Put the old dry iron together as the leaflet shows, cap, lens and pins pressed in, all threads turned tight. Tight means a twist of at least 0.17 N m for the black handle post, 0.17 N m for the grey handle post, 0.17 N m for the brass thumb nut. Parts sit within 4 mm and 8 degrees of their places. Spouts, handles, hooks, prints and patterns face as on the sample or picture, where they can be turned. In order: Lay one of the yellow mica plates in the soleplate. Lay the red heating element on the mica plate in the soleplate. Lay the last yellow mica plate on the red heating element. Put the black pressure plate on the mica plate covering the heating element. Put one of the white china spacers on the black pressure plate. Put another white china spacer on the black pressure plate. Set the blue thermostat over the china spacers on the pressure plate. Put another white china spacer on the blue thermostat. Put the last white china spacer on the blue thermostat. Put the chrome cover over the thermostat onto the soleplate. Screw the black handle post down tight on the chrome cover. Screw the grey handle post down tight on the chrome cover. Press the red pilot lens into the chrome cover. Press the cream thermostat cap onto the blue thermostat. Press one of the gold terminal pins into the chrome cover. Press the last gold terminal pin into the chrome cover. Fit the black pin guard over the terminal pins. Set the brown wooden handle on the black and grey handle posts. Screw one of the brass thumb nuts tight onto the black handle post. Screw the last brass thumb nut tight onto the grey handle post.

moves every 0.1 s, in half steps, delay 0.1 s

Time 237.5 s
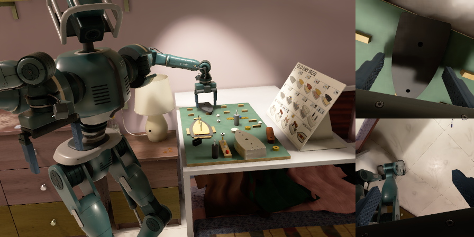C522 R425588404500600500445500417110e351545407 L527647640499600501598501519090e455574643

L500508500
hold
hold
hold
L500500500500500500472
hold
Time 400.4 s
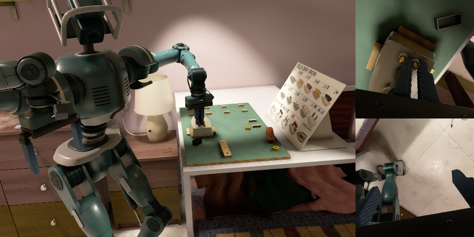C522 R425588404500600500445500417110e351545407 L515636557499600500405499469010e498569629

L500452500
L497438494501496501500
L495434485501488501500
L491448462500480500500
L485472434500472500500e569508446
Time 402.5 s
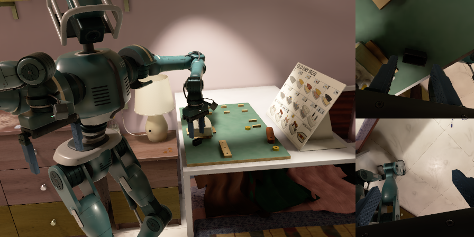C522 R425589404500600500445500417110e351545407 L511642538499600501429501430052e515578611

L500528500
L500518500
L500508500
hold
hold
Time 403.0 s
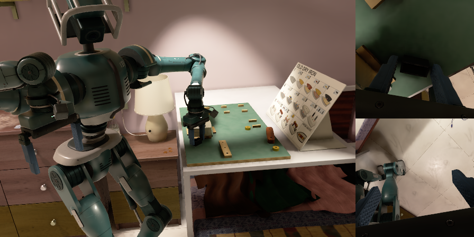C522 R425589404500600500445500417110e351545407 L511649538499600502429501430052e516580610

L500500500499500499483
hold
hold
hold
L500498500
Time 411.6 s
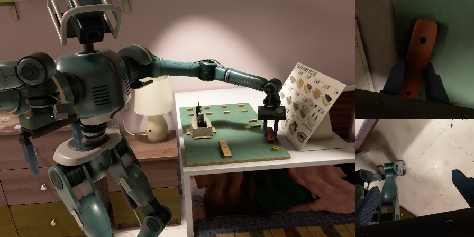C522 R425589404500600500445500417110e351545407 L590651546499600501402499519029e527583584

L500484500
L499464501
L496442502500496500500
L486422506500494500500
L474410511501494501500
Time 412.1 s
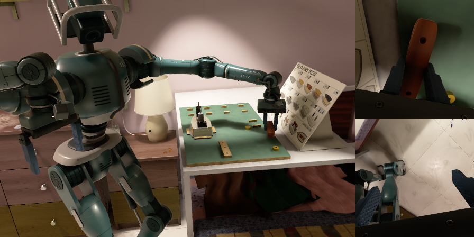C522 R425589404500600500445500417110e351545407 L589641547500600501402499518029e527580586

L460410517501494501500
L444418522500492500500
L429432527500492500500
L418448533500492503500
L409462536500492503500
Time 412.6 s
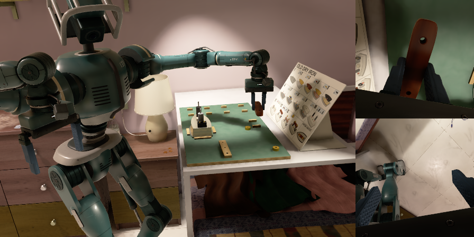C522 R425589404500600500445500417110e351545407 L575620552500600501401500511029e522572601

L405476538499492501500
L402488538499492501500
L401496539500492503500
L401500539500494503500
L402502538500494503500
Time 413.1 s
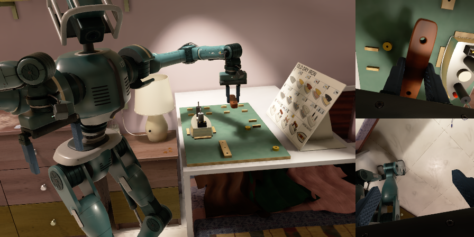C522 R425589404500600500445500417110e351545407 L550615562500600501400500504029e508569620

L401502537500492503500
L402500538499492501500e424490553
L407502536499492501500e421494544
L416504532e425496537
L436506525500496503500e442498525
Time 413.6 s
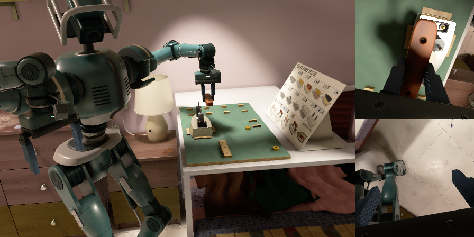C522 R425589404500600500445500417110e351545407 L524615572500600501400500497029e488567635

L461508516501496501500
L480508506
L493506502
hold
hold
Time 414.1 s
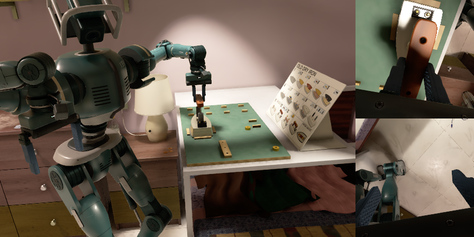C522 R425589404500600500445500417110e351545407 L516616575499600501400499495029e479566639

hold
L501504501
L500510503497498500500
L500514503
L500514500500500500500
L500514500
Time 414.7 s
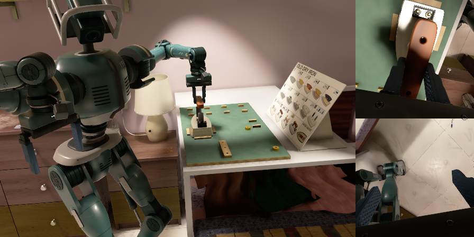C522 R425588404500600500445500417110e351545407 L516618575499600500400499494029e477566639

L500516500
L500522500
L500528500
L500524500
L500516500
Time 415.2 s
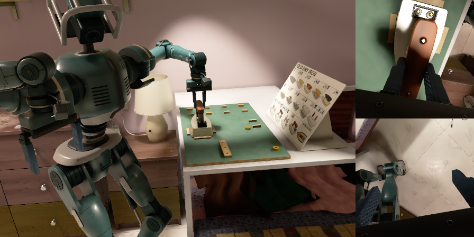C522 R425589404500600500445500417110e351545407 L516624575499600501400499495029e478565639

hold
hold
hold
L500502500500500500510
L500502500500500500509
hold
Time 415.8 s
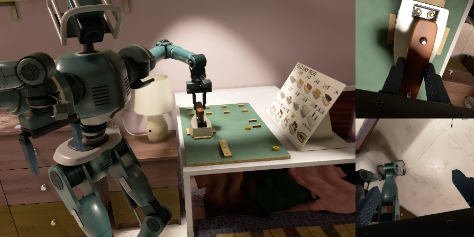C522 R425589404500600500445500417110e351545407 L516626575499600500400499495035e478565639

hold
L500492500
L500480500
L506464497500494500500
L514446488500486500500
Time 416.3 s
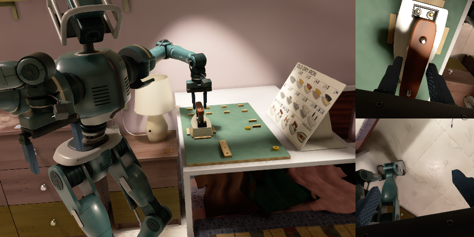C522 R425589404500600500445500417110e351545407 L516624575499600500400499495038e478565639

L534446472500478500500
L559466451500470500500
L575486439500464500500
L579496435500462500500
L578500433500462500500
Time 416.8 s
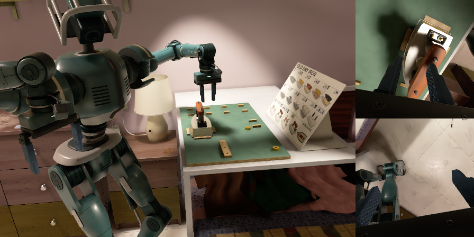C522 R425589404500600500445500417110e351545407 L528614566499600500404499472038e494567632

L578500433500462500500
L581500433501460499500e574508429
L579500435501460499500e565504427
L579500435500462497500e558504423
L579502435499462499500e551502424
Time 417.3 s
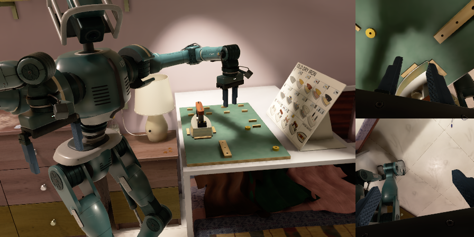C522 R425589404500600500445500417110e351545407 L550614548499600501420500439038e515570613

L581506436499462499500
L581512436500462497500
L578520436500462497500
L577528437500462500500
L574540443500462500500
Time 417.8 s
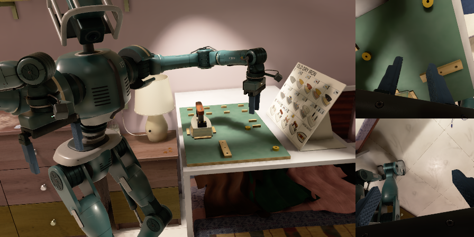C522 R425588404500600500445500417110e351545407 L571616530499600501447500415038e527571590

L569556446500462497500
L555568458500464497500
L540578472500466497500
L525570485500472497500
L513550495500482497500
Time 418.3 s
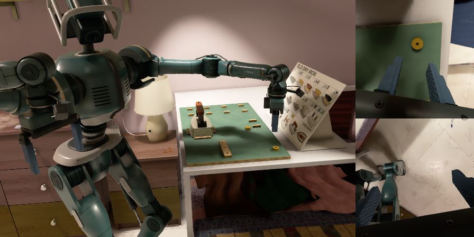C522 R425589404500600500445500417110e351545407 L586632518499600501479501402038e531576567

L506528500500490497500
hold
hold
L501500501500500500500
hold
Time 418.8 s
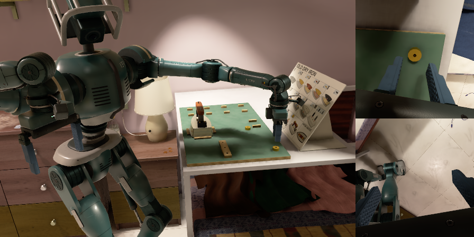C522 R425589404500600500445500417110e351545407 L588639517500600501488501401038e530579564

hold
L500502500500488500500
L499504499500474500500
L499508499500468500500
L500508500500468500500
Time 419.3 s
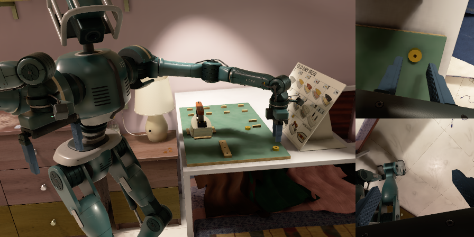C522 R425589404500600500445500417110e351545407 L588640517500600501497501400038e530579564

L500510500500468500500
L500510500500472500500
L500518500500482500500
L500526500
L499536501
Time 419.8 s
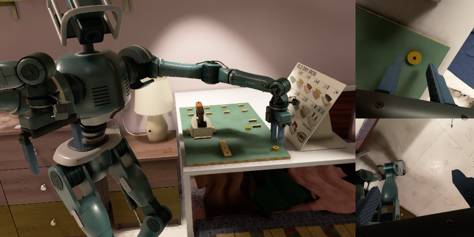C522 R425589404500600500445500417110e351545407 L588643517500600501523501403038e530581563

L500538500
L500532500
L500520500
L500510500
hold
